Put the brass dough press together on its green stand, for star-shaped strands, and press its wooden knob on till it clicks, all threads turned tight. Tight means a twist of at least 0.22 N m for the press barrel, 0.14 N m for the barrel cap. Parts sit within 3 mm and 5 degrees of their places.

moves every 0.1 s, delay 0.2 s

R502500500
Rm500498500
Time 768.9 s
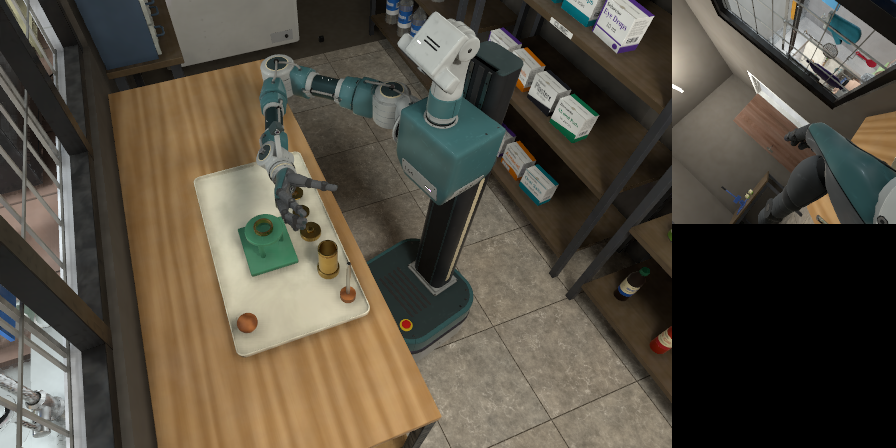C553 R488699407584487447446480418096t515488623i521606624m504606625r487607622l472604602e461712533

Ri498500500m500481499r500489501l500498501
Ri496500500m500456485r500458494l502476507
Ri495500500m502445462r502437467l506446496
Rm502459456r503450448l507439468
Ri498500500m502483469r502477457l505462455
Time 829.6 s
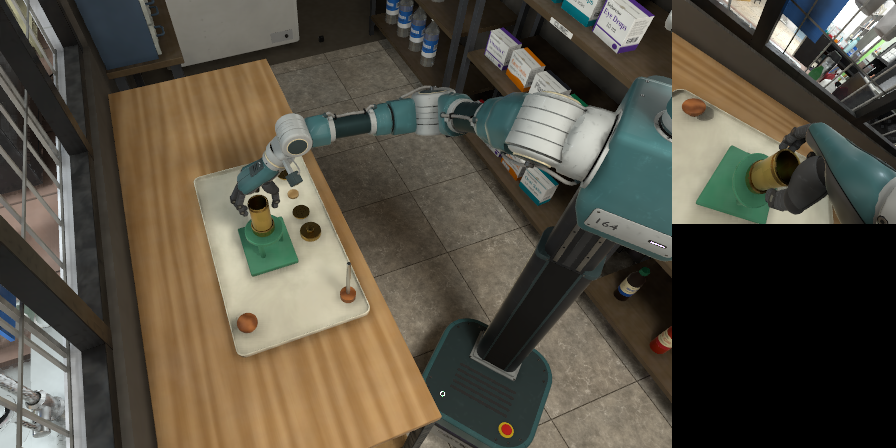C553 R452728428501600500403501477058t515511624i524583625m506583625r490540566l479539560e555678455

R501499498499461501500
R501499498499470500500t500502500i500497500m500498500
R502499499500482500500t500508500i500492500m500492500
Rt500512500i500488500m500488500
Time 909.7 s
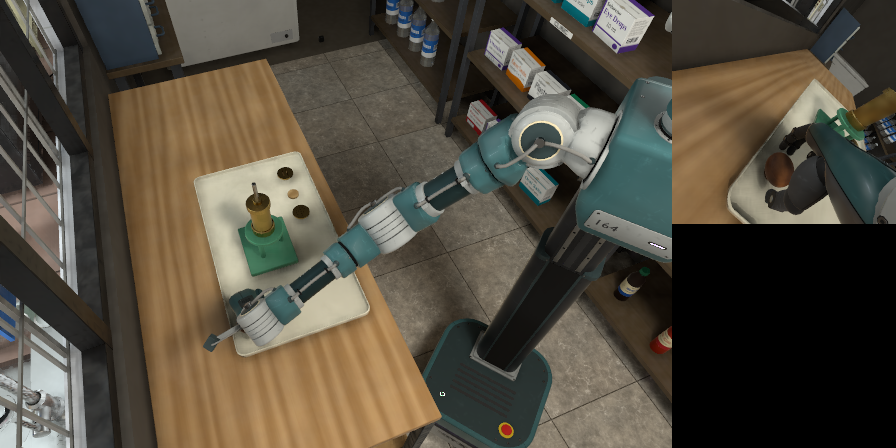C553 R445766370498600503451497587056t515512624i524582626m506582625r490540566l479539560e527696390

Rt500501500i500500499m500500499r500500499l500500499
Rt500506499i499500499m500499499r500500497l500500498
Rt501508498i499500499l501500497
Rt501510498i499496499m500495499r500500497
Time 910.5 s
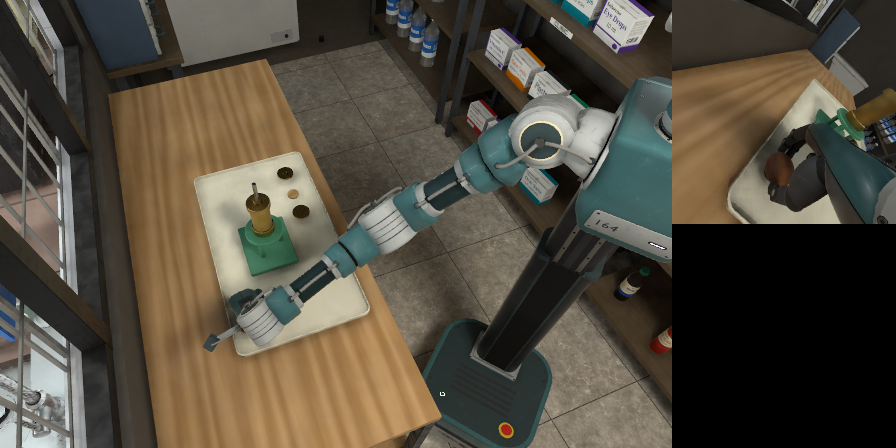C553 R445766370498600503451497587043t515518624i524575625m506576625r490540562l480539556e527696390

R502497501
R502492501r500501497l500501498
R502482502
R502471504
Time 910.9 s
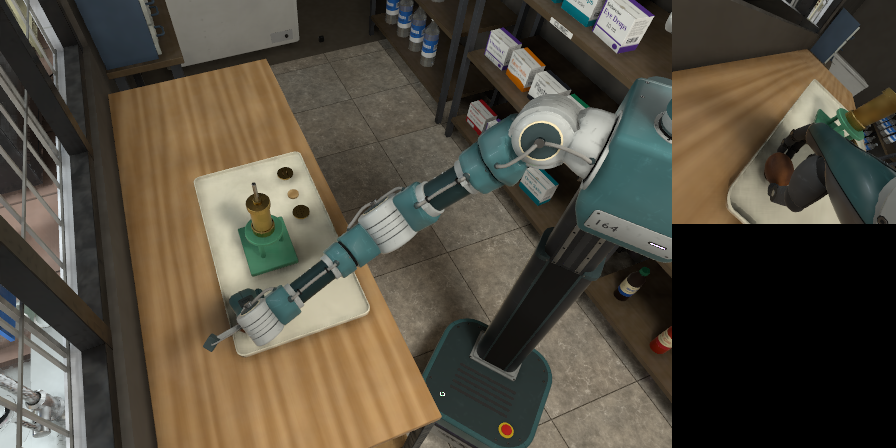C553 R445765370498600503451497587043t515518624i524575625m506575625r490540559l479539553e527696390

R502458511m500496499r499501499l500501499
R503449519
R505444526e495488537
R506443531r500502499l500501499
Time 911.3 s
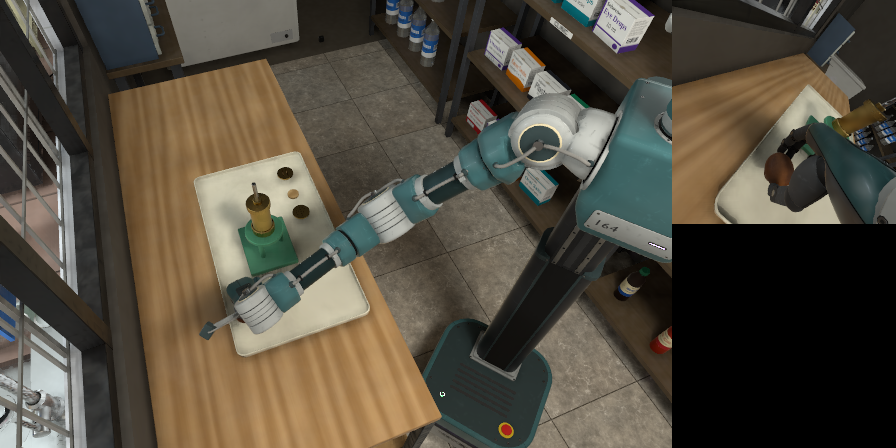C553 R445753372498600503451497587043t515518624i524575625m506575625r490541557l479540552e527696396

R505444535500499500500
R506446538500498500500
R506448540500497500500
R507449541501496499500
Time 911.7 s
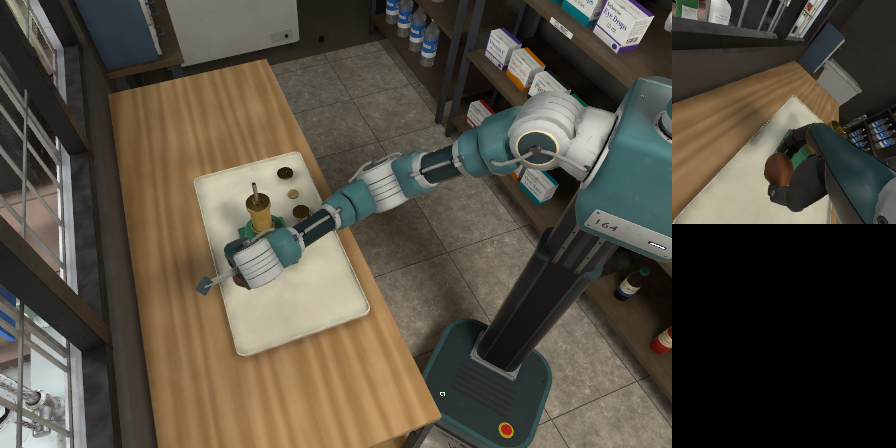C553 R447733383498600503451496587043t515518624i524575625m506575625r490543556l478541551e526691412

R507450543501496499500
R507452544500496500500
R507454547500496500500
R507458548501496500500e511487527
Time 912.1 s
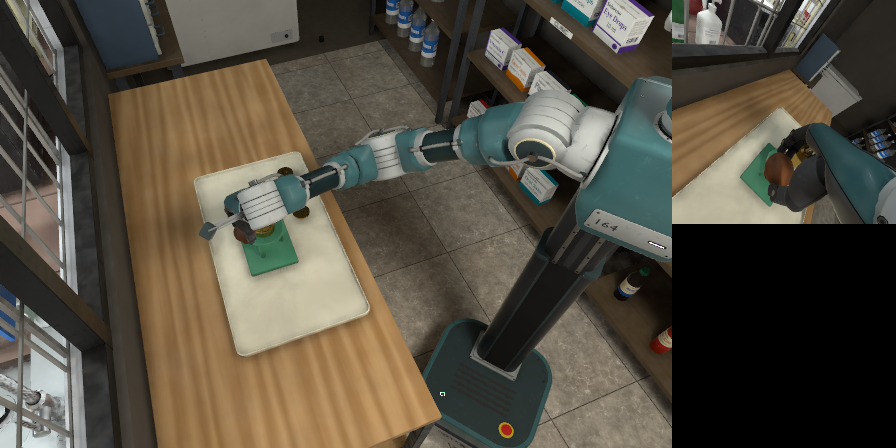C553 R449710401498600503446496584043t515518624i524575625m506575625r490543556l478542551e528684427

R507466550501497500500e514491524
R508477548501498500500e515496520
R506493535
R504505518
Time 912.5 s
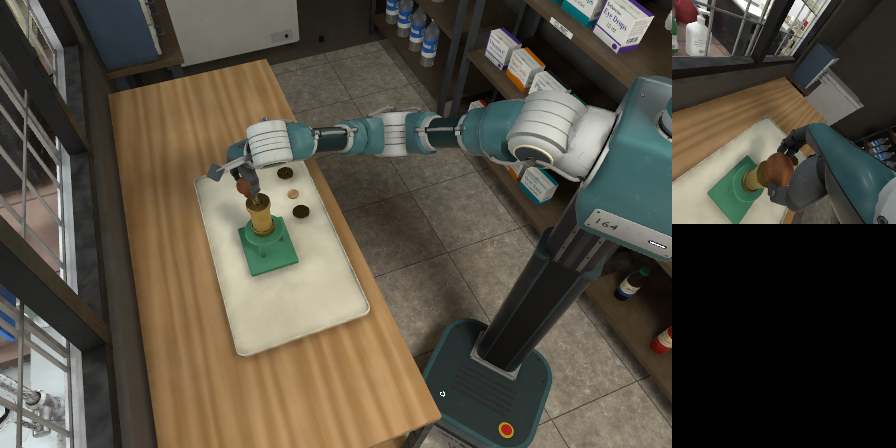C553 R452695421498600503441497581043t515518624i524575625m506575625r490543556l478542551e533680438

R501509505500500500500
R501506501
hold
hold
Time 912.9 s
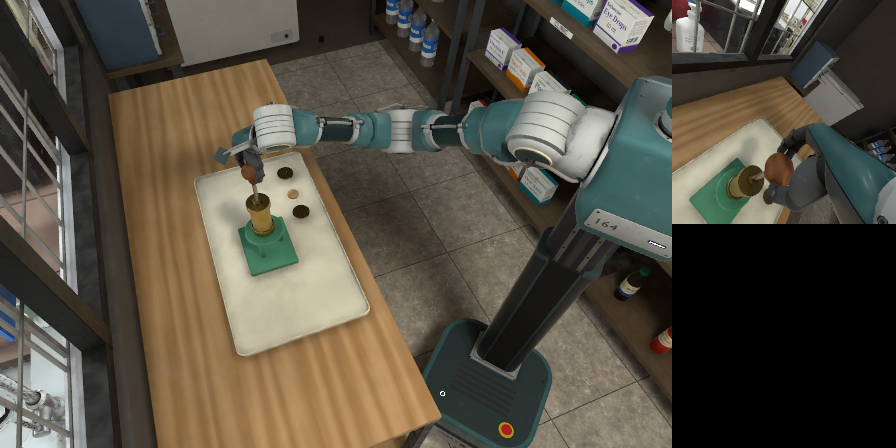C553 R452696428498600502441497581043t515518624i524575625m506575625r490543556l478542551e538681441

hold
R501500499t502509499
hold
hold
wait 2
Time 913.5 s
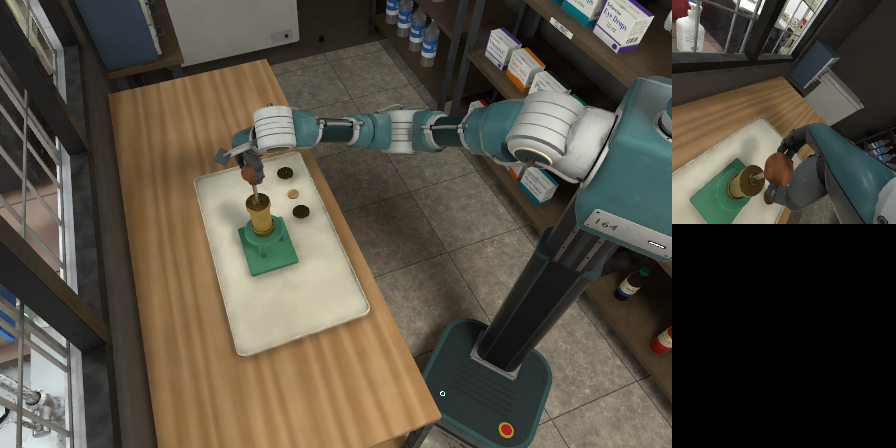C553 R452697428498600503441497581042t516518624i524575625m506575625r490543556l478542551e538682441

hold
hold
R501499499
hold
Rt500509499
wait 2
R501500499
R500502499
R500503499
R499503499
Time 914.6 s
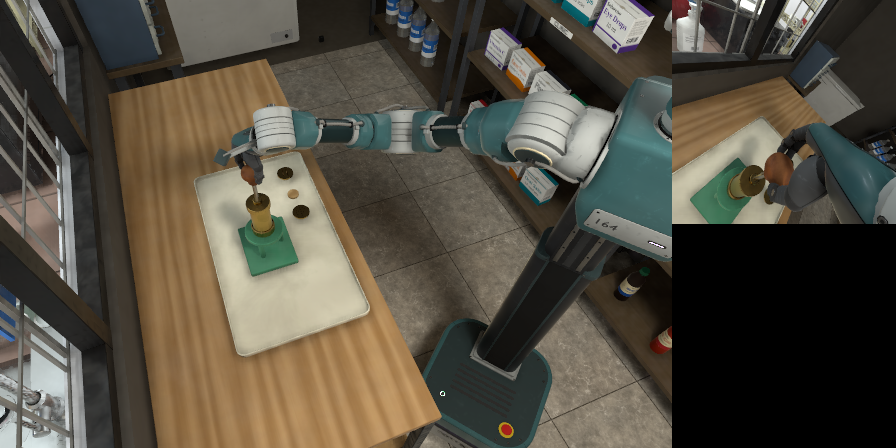C553 R452697428498600503441497581042t516518624i524575625m506575625r490543556l478542551e538682441

R500503499
R500504499
R501505500
R501506500
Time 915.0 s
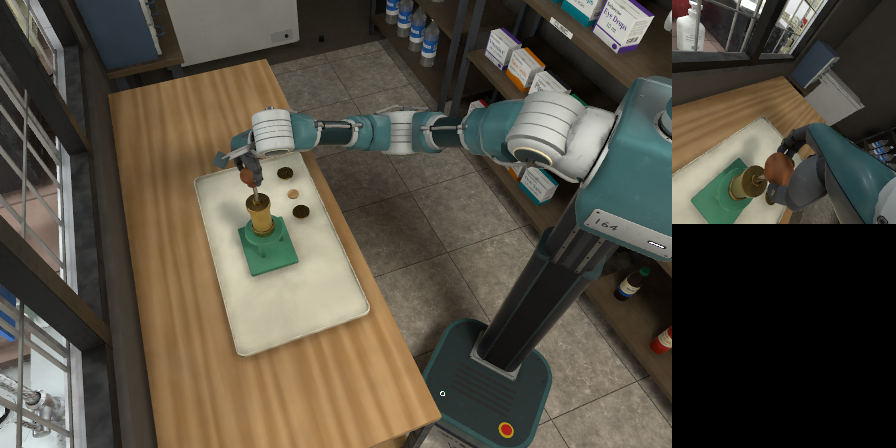C553 R452698427498600503441497581042t516518624i524575625m506575625r490543556l478542551e538682441

R502506500
R502506499
R501505499
R501505499
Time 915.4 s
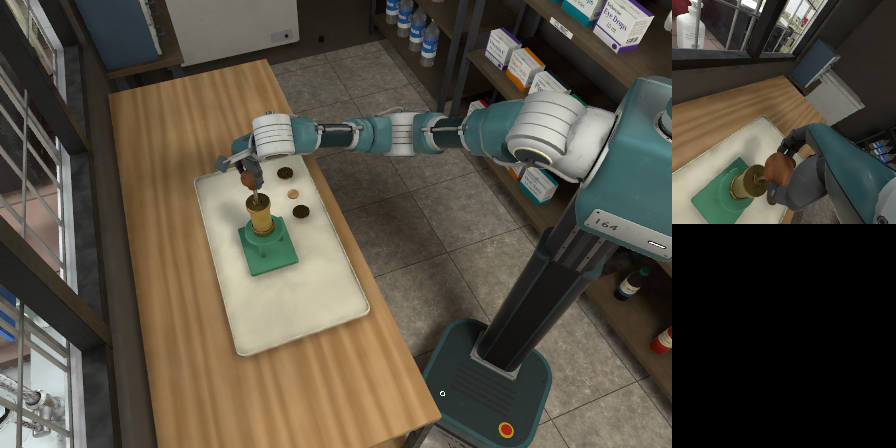C553 R452701427498600503441497581042t516518624i524575625m506575625r490543556l478542551e538683440

R501505500
R501506500
R501505500
R501499499
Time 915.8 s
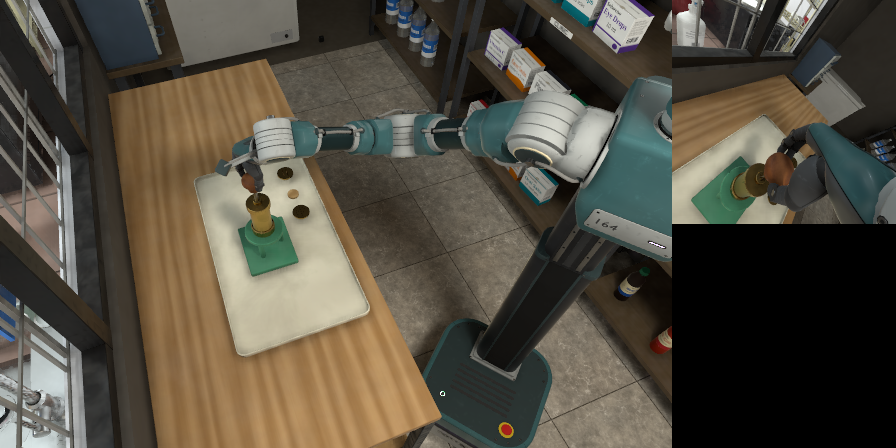C553 R452703427498600503441496581042t515518624i524575625m506575625r490543556l478542551e539684440

hold
hold
hold
hold
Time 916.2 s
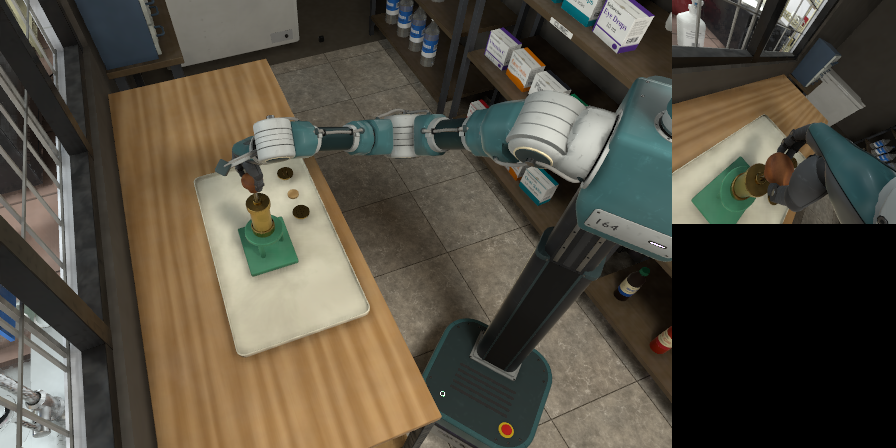C553 R451703427498600503441497581042t515518624i524575625m506575625r490543556l478542551e539684440

hold
Rt500505499i499497499m500497499
Rt500501500i500499500m500499500
Rt500499500i500501500m500501500
Rt500499500i500502500m500502500
Rt500498500i500502500m500502500
Rt500498500i500503500m500503500
Rt500497500i500503500m500503500
R502499500i500503500r500499502l500499501
Rr500500504l501497503
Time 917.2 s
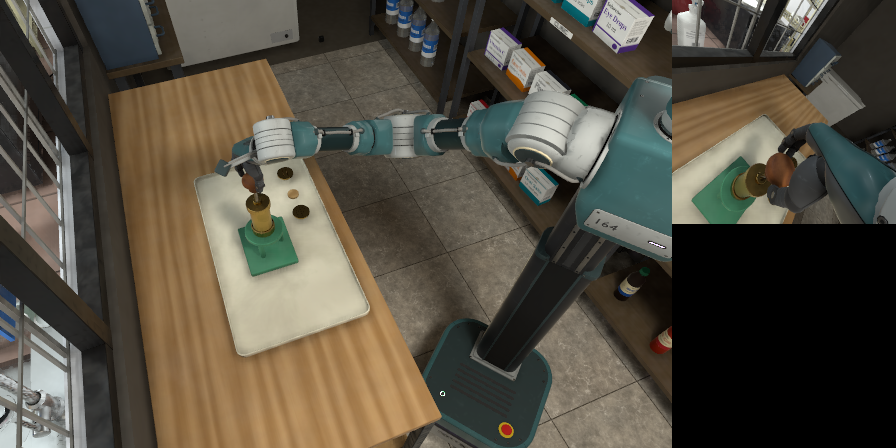C553 R452703427498600503441497581049t515515624i524578625m506579625r490543556l478542551e539684440

Rr500499504l501498505
Rr500498506
R501497499r500498505l500500502
R501494499r500500503l500500502
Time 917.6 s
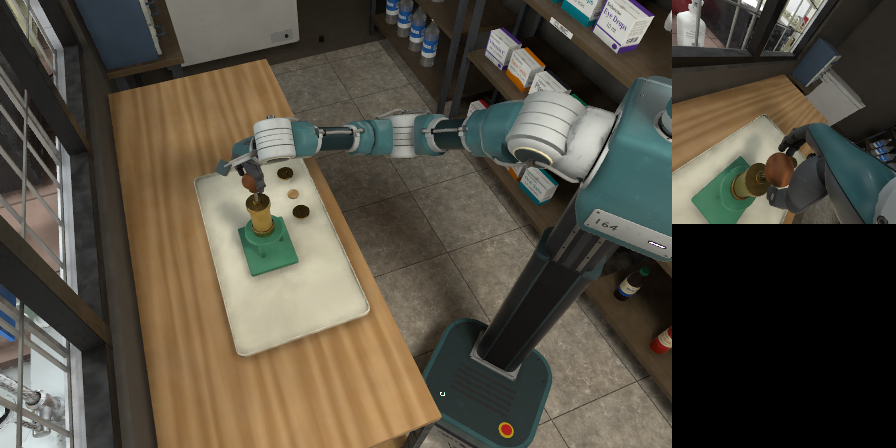C553 R452703427498600503441497581052t515513624i524580625m506580625r490542560l479539555e539684440

R501492499r500500502
R501493500t500504500i500496500m500496500r500500502l501500503
R501493500t500510500i500490500m500491500r500499502
R501493500t500512500i500488500m500488500
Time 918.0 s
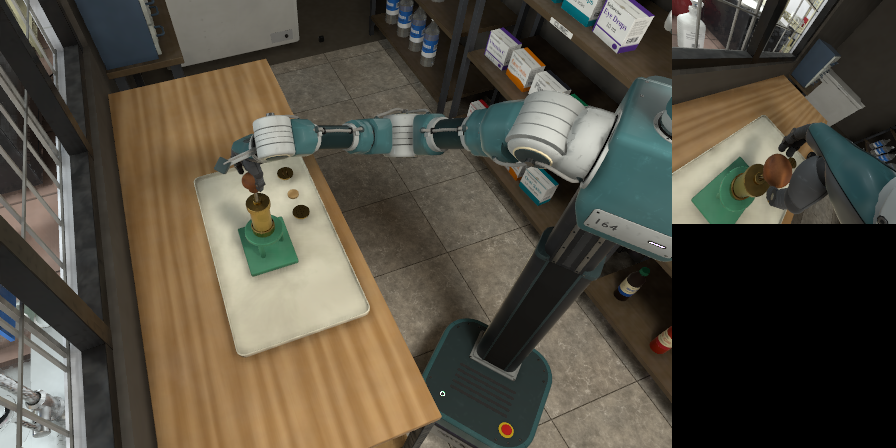C553 R452701427498600503441497581052t515513624i524580625m506580625r490541564l478539557e539683440

R502493499t500502500i499499500m500499500l500500501
R502494499t501513497i499494498m500494498r500500498l500500499
Rt500501500i500497500m500497500r499500500l500500501
R501499500t500503500r500500501
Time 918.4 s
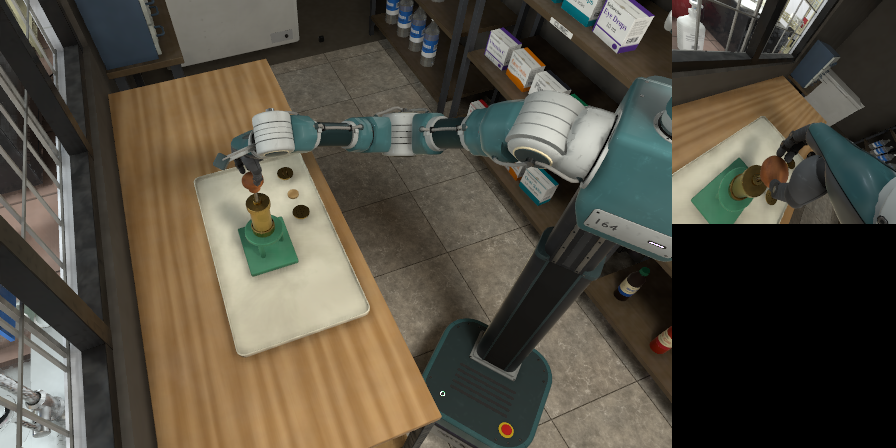C553 R452699427498600503441497581035t515522624i524572625m506572625r490540566l479539559e538683440

R501502500t501507499i500497500m500497500r500501500l501500500
R501504500t500498500i500499500m500500501r501500500
R501506500t500498501i500501500l501500500
R501506500m500501500l500500501
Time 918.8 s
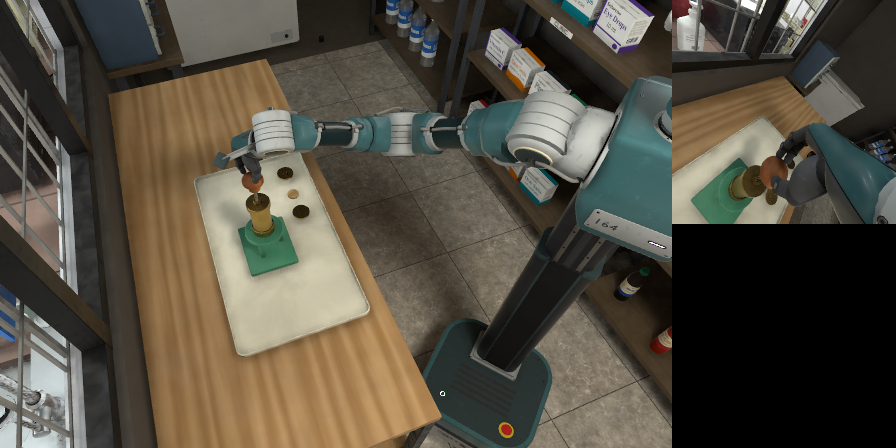C553 R452698427498600503441497581024t515528624i524567625m506567625r490540566l479539560e538683440

R502507499i500501500m500501500r499500500
R501509500
R501510500t500497501m500501501
R501511500t500497501
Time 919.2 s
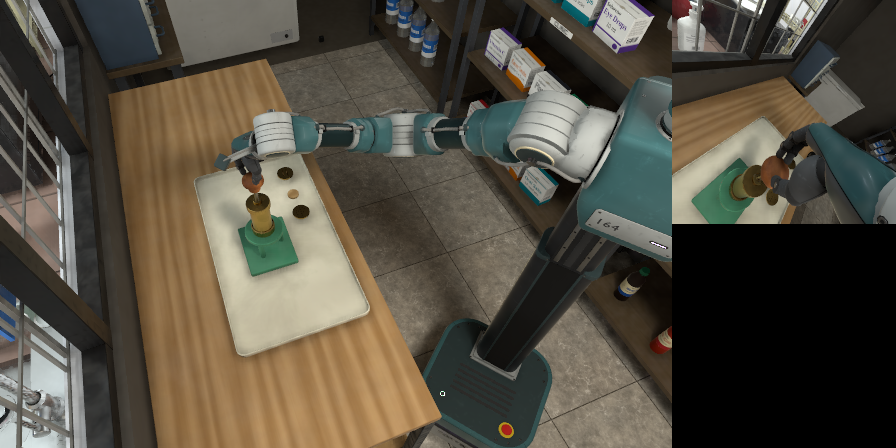C553 R452699427497600503441496581024t515528624i524568625m506567625r490540566l479539560e538683440

R501512500
R502512499t500498500m500502502
R502514499m500503502
R502515499m500503503
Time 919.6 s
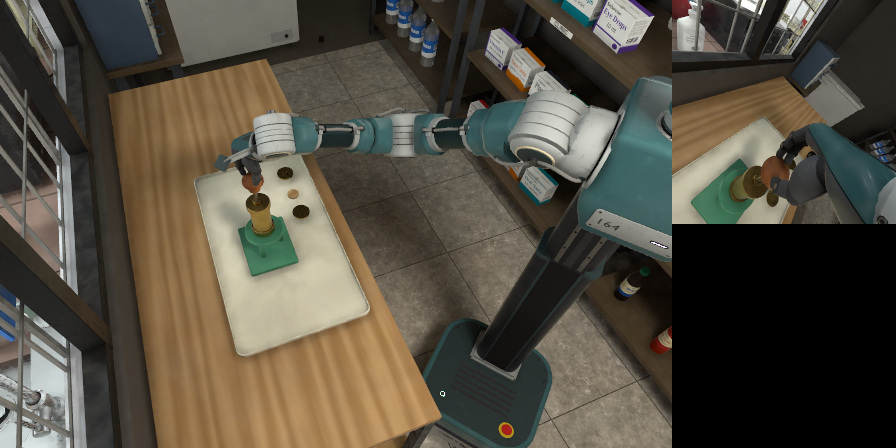C553 R451700428497600503441496581026t515526625i524567625m506566624r490540566l479539560e538683440

R502516499m500504503
R500500499500500499500t501504500i500499500m500502502l500500499
Rt501509498i499496499m500499501r500500497l500500497
R500501499t501513497i499494499m500496499l501500497
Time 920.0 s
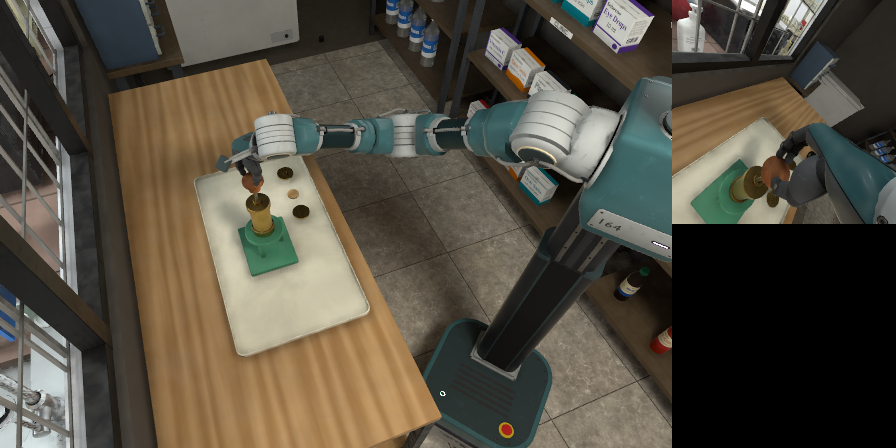C553 R452700427496600503441495580026t515526624i524567625m506567623r490540566l479539560e538683440

R503502499r500500497
Ri500497499m500494498r500500497l501501497
Rm500496499
R502501500500500499500t502509497i500498499m500499500l500500499
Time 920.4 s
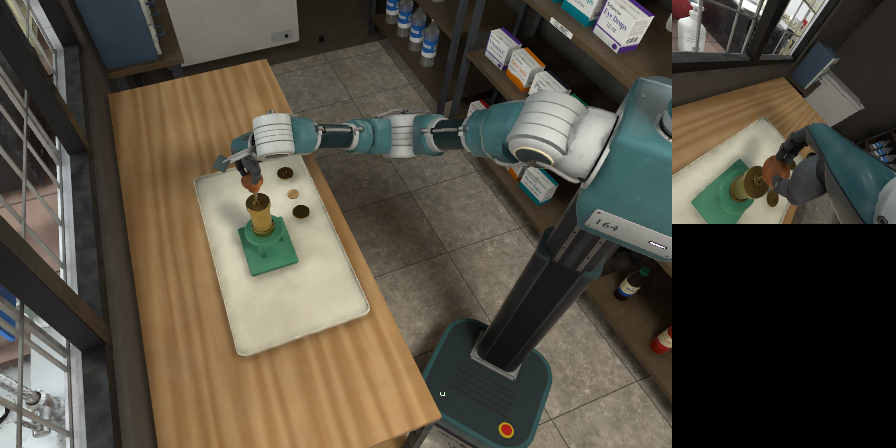C553 R451700427497600503441496580021t514529624i523564625m506566624r490540563l479539557e538683440

R502498500t501497500i500508501m500508501r500500501l501500501
R503491500t501483501i501519502m500518502r500501503l500499504
R503479500t500476501i500522501m500521501r500500504
R510472498500500502500i500515500m500514501r500501503l500500503
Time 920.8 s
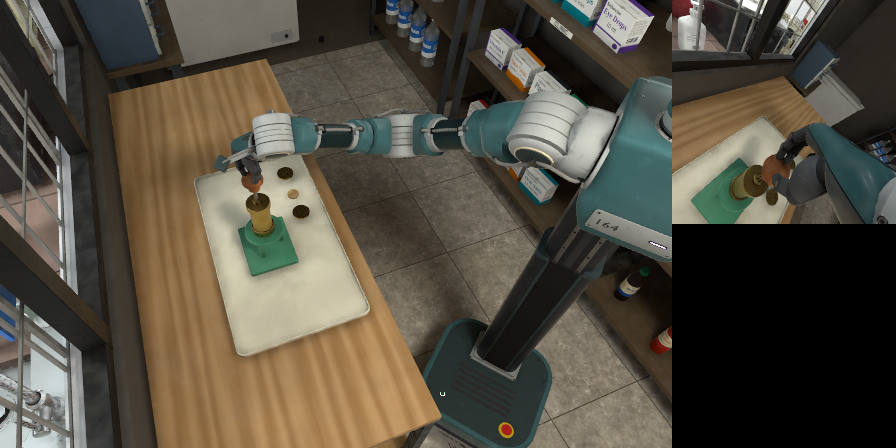C553 R452699427498600503441496580024t515530623i523567625m506569624r490540562l479540556e538683440

R524474493501500507500m500506500r500500502
R534483491503500512500e524512509
R535490491504500516500e531515510
R531496492505500517500e534515509
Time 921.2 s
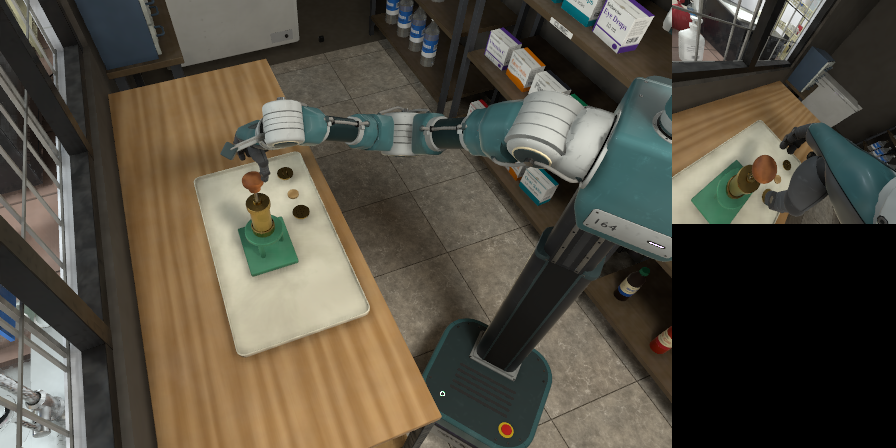C553 R457690426491600504441492580064t515507624i524586625m506587625r490540566l479539559e538683440

R529499492505500517500e535515508
R529500491504500517500e536513507
R530500491504500516500e537511507
R527500492503500513500e532508505
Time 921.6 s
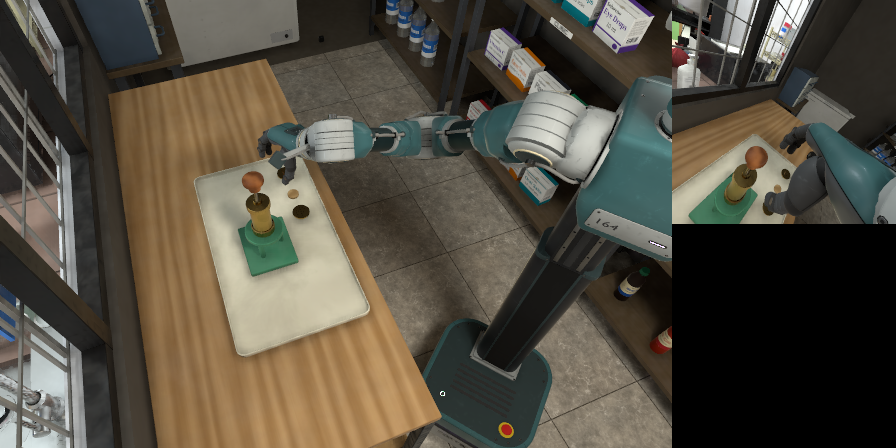C553 R467688423471595510444475579065t515507624i524586625m506587625r490540566l479539559e552689444

R522500493502500509500e523505504
R514500495501500505500
hold
R502500499
